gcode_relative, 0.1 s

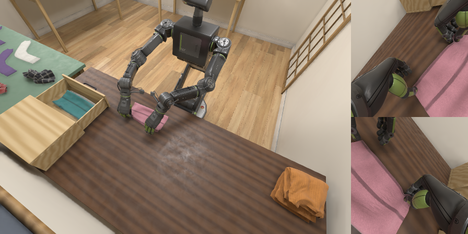R 684 -126 17, -8 -3 -100, 95 31 -9, 0, tips 17 40 124, 22 52 126, 3 46 125, -13 47 122, -27 49 110. L 692 68 48, -5 1 -100, -95 32 5, 42, tips 15 -18 125, 21 -75 125, 4 -75 125, -13 -76 121, -28 -78 109. Base. Camera 1072 392 886, -51 -24 -83, -49 87 5

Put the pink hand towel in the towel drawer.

T2 G91 G1 X-1.4 Y-0.5 Z-4.0 A0.0 B0.0 C0.0 S42.1
